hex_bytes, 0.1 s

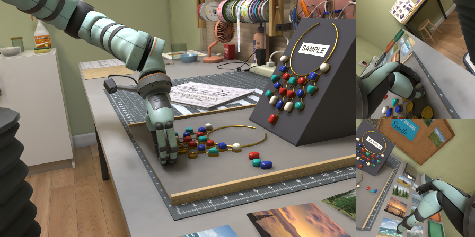R 22 -40 450, 0 100 0, 100 0 -10, 81, tips 13 -10 103, 18 89 104, 3 90 105. L -47 263 614, 0 100 0, -36 0 93, 20, tips 13 -23 105, 18 -56 106, 3 -55 106. Camera 286, -2 30 95, 100 7 0

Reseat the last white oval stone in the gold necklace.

800800800800800800000800800800800800800800800800800800800800800800C38800800800800800800800800800
